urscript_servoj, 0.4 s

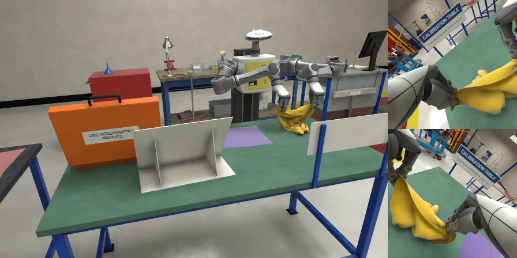R joints 72 44 -49 100 -127 90 -122, 647 -75 135, -1 0 -100, 100 6 -1, 0, tips 17 44 136, 26 54 136, 6 54 135, -11 47 60. L joints 75 54 -68 118 53 -81 77, 664 118 135, -1 0 -100, -100 8 1, 0, tips 17 -42 135, 27 -52 135, 6 -50 135, -11 -47 60. Torso joints 632. Base. Camera 1977 -888 630, -91 17 -38, 21 98 -5
servoj([1.2592, 0.7712, -0.8579, 1.7521, -2.2163, 1.5725, -2.1215]) # right
rq_move(255) # right
set_thumb([0.017, 0.044, 0.136]) # right
set_index([0.026, 0.054, 0.136]) # right
set_middle([0.006, 0.054, 0.135]) # right
set_ring([-0.011, 0.047, 0.060]) # right
servoj([1.3084, 0.9379, -1.1880, 2.0620, 0.9211, -1.4075, 1.3492]) # left
rq_move(255) # left
set_thumb([0.017, -0.042, 0.135]) # left
set_index([0.027, -0.052, 0.135]) # left
set_middle([0.006, -0.050, 0.135]) # left
set_ring([-0.011, -0.047, 0.060]) # left
set_torso([0.632])
set_base([0.000, 0.000, 0.0000])

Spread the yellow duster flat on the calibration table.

servoj([1.3786, 0.7169, -0.8075, 1.4188, -2.1482, 1.5036, -2.3895]) # right
set_thumb([0.022, 0.081, 0.120]) # right
set_index([0.021, 0.038, 0.129]) # right
set_middle([0.005, 0.040, 0.127]) # right
set_ring([-0.011, 0.046, 0.060]) # right
servoj([1.4417, 0.8554, -1.1475, 1.7771, 1.0395, -1.4069, 1.1946]) # left
set_thumb([0.022, -0.076, 0.120]) # left
set_index([0.020, -0.037, 0.128]) # left
set_middle([0.005, -0.037, 0.127]) # left
set_ring([-0.011, -0.046, 0.060]) # left
set_torso([0.635])
set_base([0.000, 0.000, -0.0001])
